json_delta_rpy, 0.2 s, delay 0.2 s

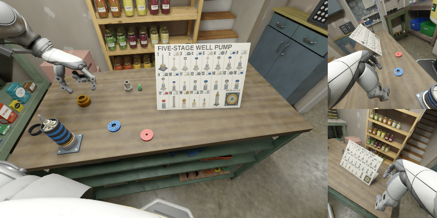R 564 -337 352, -15 25 -96, 86 50 0, 38, tips 13 14 127, 17 88 129, 7 47 80, -11 43 71. L 413 422 165, -21 -11 -97, -49 87 1, 41, tips 13 -12 130, 16 -90 130, 7 -47 80, -11 -43 71. Base. Camera 128 22 511, 62 18 -76, 28 -96 0

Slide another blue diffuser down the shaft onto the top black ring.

{"left": {"position": {"x": 34.7, "y": 1.3, "z": -7.4}, "rotation": {"roll": 0.3, "pitch": -0.2, "yaw": 1.0}}, "base": {"forward": -0.1, "left": 0.1, "turn_left": 0.1}}
